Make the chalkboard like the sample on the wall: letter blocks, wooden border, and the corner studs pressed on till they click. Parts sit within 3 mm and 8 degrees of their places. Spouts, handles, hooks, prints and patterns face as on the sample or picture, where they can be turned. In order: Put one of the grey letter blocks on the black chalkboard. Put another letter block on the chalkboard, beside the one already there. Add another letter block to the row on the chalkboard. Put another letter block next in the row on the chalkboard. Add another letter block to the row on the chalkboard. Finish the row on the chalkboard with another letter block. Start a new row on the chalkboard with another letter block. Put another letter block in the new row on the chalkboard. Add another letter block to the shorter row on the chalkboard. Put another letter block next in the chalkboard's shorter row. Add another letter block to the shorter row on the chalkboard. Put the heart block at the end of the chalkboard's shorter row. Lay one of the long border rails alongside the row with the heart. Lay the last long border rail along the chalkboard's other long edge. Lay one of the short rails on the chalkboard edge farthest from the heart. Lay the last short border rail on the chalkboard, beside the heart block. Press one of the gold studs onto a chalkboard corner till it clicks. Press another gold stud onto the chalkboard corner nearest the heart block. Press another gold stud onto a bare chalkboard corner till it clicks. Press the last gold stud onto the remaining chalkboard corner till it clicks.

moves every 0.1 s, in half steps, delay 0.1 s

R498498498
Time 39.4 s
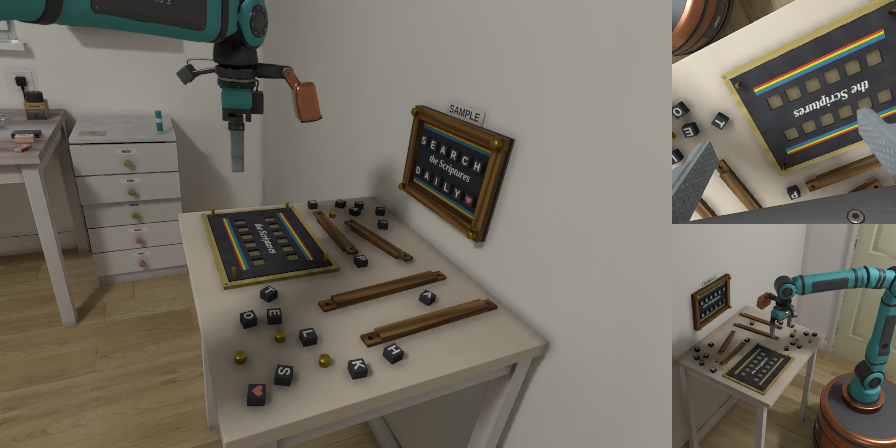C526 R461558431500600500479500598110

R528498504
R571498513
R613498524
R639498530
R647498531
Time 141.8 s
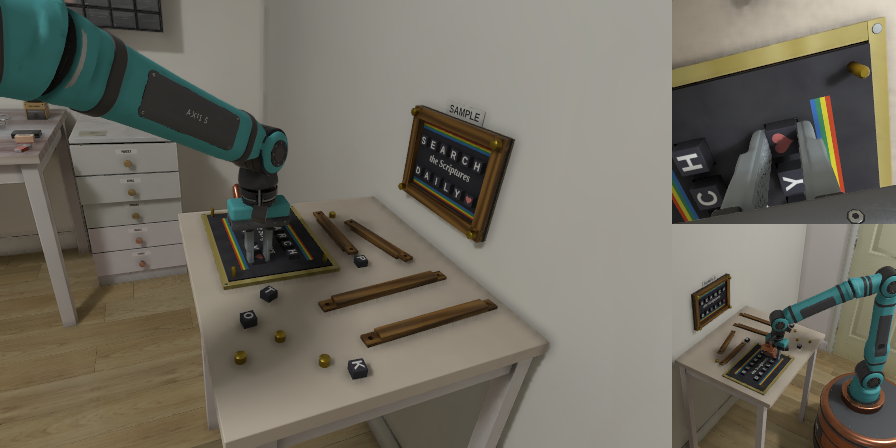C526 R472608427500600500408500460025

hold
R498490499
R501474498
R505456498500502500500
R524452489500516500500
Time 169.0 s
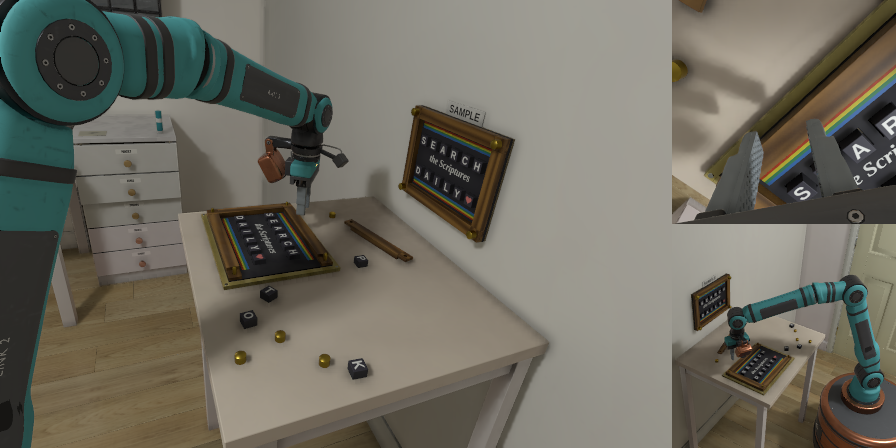C526 R493600473499600500482500402036

R606494469500550498500
R608492469500550500500
R608492469500550500500
R608492470502550499500
R608490470501550497500
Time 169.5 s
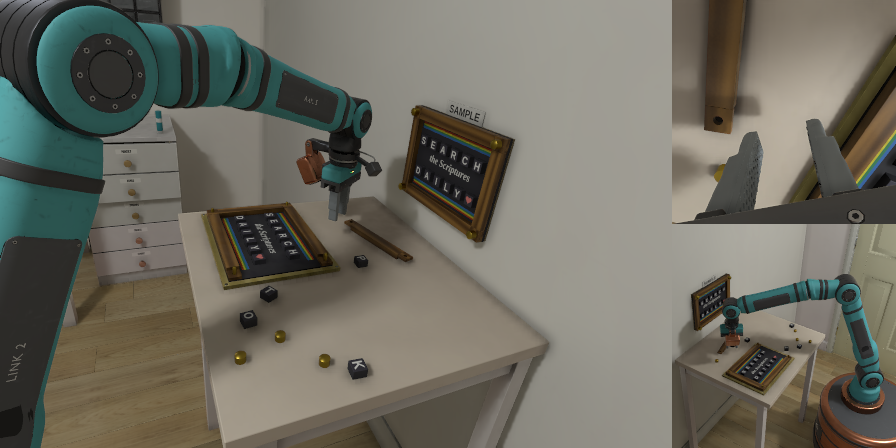C526 R514600467499600500450499413036

R605490470501550497500
R590492473499546498500
R569494479500538500500
R542494486500524500500
hold
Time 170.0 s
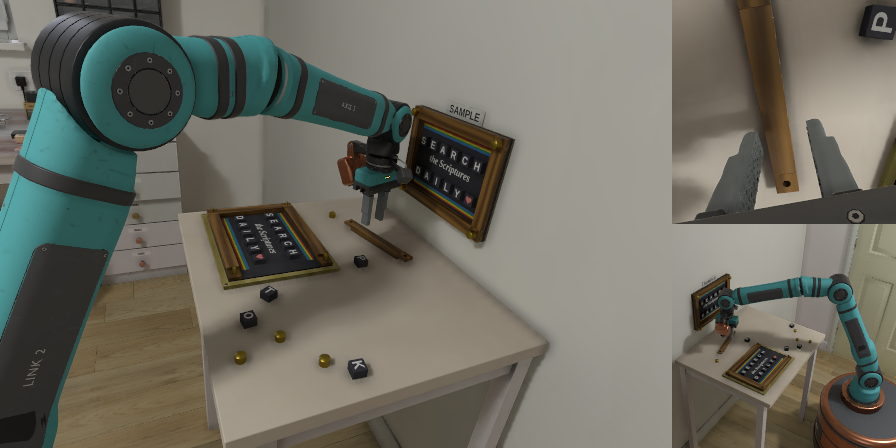C526 R533598462500600500425500434036

hold
hold
hold
R500536497
R500570497
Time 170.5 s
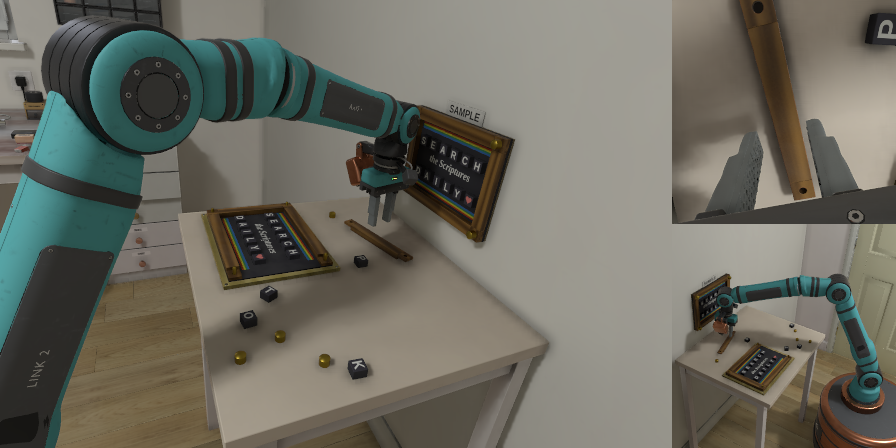C526 R536598462500600500422500437036

R500580497
R497562497
R497530497501502498500
hold
hold
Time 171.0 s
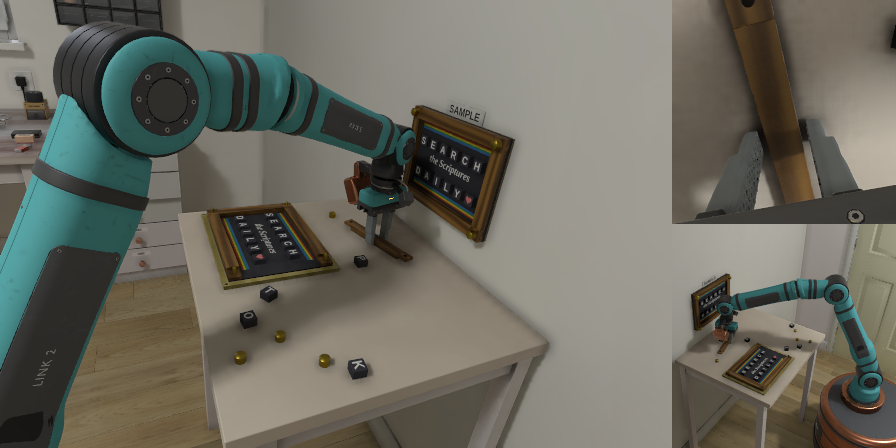C526 R536610461500600500422500438036

R498496499500500500464
hold
hold
hold
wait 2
R500472497
